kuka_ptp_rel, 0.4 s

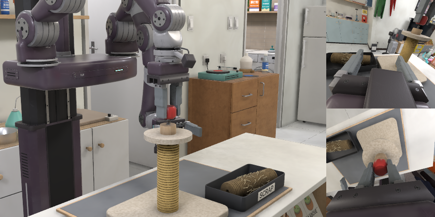R joints -1 54 -11 88 0 48 -168, 553 -182 288, 1 0 -100, -19 -98 -1, 35. L joints -23 53 75 62 -1 -100 0, 466 16 175, 92 -40 -1, -40 -92 1, 90. Torso joints 828. Base. Camera 1158 -997 508, -59 78 -20, 79 61 0

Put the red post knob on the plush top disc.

R: PTP_REL {A1 0.00, A2 0.36, A3 0.57, A4 0.40, A5 0.01, A6 -1.34, A7 -0.01}
R: GRIP(24.6)
